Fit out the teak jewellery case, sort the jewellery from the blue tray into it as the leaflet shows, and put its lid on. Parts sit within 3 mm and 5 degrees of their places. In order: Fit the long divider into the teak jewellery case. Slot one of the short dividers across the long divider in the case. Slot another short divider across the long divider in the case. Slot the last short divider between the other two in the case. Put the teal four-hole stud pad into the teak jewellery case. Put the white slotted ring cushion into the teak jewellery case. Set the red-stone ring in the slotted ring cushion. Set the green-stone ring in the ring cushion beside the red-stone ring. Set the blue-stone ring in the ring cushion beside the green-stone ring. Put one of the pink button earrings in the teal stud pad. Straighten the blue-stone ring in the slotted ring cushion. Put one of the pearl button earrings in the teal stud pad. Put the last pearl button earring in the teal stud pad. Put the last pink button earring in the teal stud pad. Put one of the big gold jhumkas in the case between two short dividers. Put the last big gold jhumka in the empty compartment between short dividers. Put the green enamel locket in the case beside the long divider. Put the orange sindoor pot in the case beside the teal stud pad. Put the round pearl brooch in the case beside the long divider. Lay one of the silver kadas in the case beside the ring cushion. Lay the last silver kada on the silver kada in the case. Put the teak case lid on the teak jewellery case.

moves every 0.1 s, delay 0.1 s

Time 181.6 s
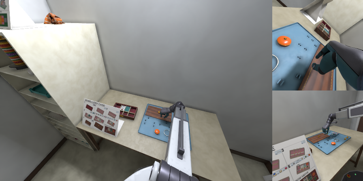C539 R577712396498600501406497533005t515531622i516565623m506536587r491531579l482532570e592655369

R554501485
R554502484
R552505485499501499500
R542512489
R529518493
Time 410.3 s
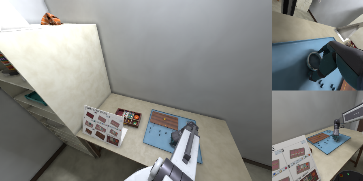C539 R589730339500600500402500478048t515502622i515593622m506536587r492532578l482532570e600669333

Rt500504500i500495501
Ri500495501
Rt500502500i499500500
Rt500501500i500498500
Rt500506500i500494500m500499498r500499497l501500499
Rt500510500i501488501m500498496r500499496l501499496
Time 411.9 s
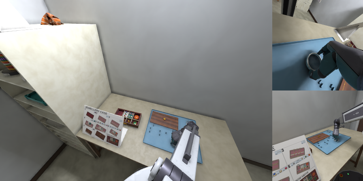C539 R589729339500600500402500478037t515506622i516584623m507532575r492529568l483530559e600668333

R492467505i500488500m500500497r500500497
R481464512500499499500
R468471519500498499500
R458485525500497500500m500501498r499501498l501500500
R453496528500497500500
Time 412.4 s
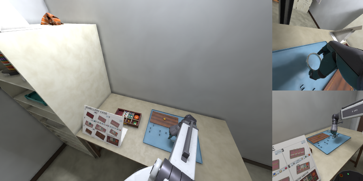C539 R579712345501600500403501476037t515506622i515584623m507532571r492528565l483531557e592654336

R451500529500497500500
R451500529501497500500
R452500529501497500500
R451500530501497500500
R451500530501497500500
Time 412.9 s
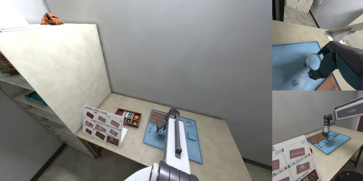C539 R557712359503600500404503471037t515506622i515584623m507532570r492529565l483531557e571653349

R451500530501497500500
R452500529501497500500
R452501529501497500500
R451501529501497501500
R451500530501497501500
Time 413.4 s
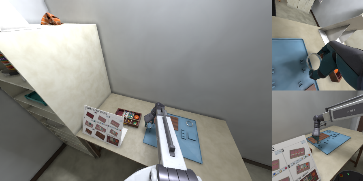C539 R529712376506600501407506464037t515506622i515584623m507532570r492529565l483531557e549653364

R451500530501497500500
R452500529501497500500
R452500529501497500500
R451500529501497500500t499516498r500500498
R451500529501497500500
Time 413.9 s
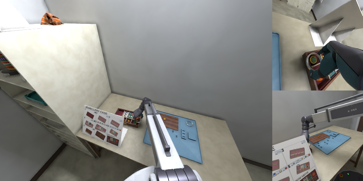C539 R506712390507600502409507459037t515506622i515584623m507532570r492529565l483531557e527653379

R452500529501497500500
R452500530501497500500
R452500530501497500500t501515499i501487500
R452500529501497500500
R451500529501497500500
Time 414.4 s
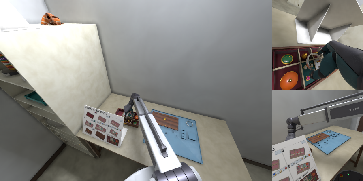C539 R478712406509600503412509454037t514507622i515585623m507532570r492529564l483531557e504653396

R451501529501497500500
R457503526501497501500
R466507521501498501500
R476510515501499500500
R486509508
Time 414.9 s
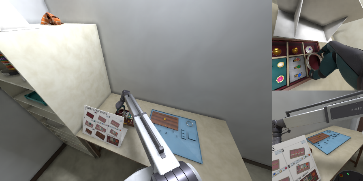C539 R456714419509599505414511449037t514507622i515585623m507532570r492529564l483531557e482655411

R495505504
Rt502515499
hold
hold
hold
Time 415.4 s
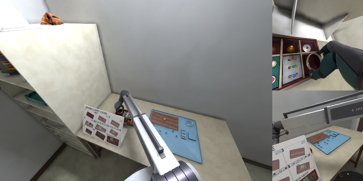C539 R453716421510599505414511449037t514507622i515585623m507532570r492529564l483531557e479657413

hold
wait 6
R501504500
R502509500
R501514500
R501518500
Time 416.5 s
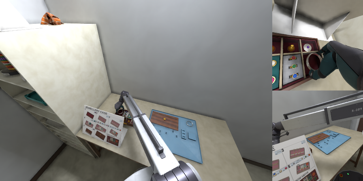C539 R454718421509599505414511449037t515507622i515585623m507532570r492529564l483531557e479659413

R501518500
R501515501
R500510501
R500506500
R501503500
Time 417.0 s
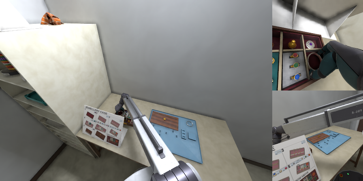C539 R453726421509599505414511449037t515507622i515585623m507532570r492529564l483531557e479666413

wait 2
Rt501511499i501490500
Rt500504500i500497500r500500499l500500501
Rt500499500i500501500r500500501l500500501
Rr499500500l501500500
Rt500498500r500500499l501500500
Ri500499500r500500499
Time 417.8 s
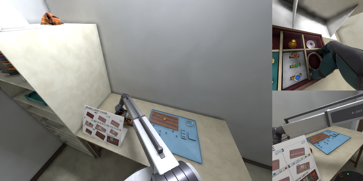C539 R454727421510599505414511449038t516507622i515588622m507532570r492529565l483531557e479667413

Rt499495500i500502500
Rt499494500
Ri500502500
Rt499493499
Rt499493499
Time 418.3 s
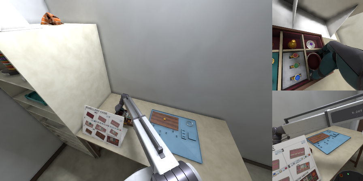C539 R453727421510599505414511449040t516506623i515589622m507532570r492529565l483531556e479667413

R501499501t499490499i501504499m500500504r500500503l500500502
R502492501t498488499i500506499m500501510r499501506l500500505
R502482501t498487498i500507498m500501511l499501510
R506470500m500502510l499501507
R512463499500501500500t498489498i500507499m500503508r500501503
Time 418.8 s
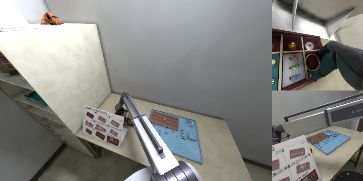C539 R454724421510599505414511449045t515502622i515590622m507533578r492529570l483530561e479664413

R528472496500505500500t500499500i500502500m500503506r500502506l500502507
R545486494499508501500t501507501i500498500
R554495492499509501500t501509501i500497501
R555499492499509501500
R555500493499509500500t500502501i501500500
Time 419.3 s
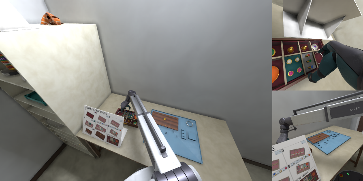C539 R471712418509600504410510458052t515498622i515594621m507536587r492532578l482532570e496653407

R555500493500509500500t501508501i501493501m500499497r500499497l501499498
R555500492500510500500t500501500i500499500m499500500r500499500l500500501
R555500492499510500500t501505500i500495501m500500499r500499499l501500500
R555501493499509500500t500502499i499499500m500501502r500500501l500501502
R555501493500509500500t500499500i500502500
